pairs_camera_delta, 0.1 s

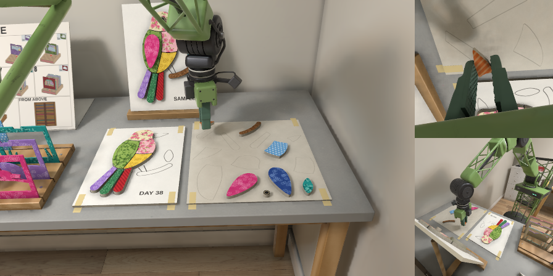R -5 -30 886, 5 83 56, 18 54 -82, 20. Camera 503, -4 -83 -56

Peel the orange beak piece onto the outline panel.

position x=-51 y=+1 z=+6 rotation rx=-0.1 ry=+2.0 rz=+1.5 grip=-8
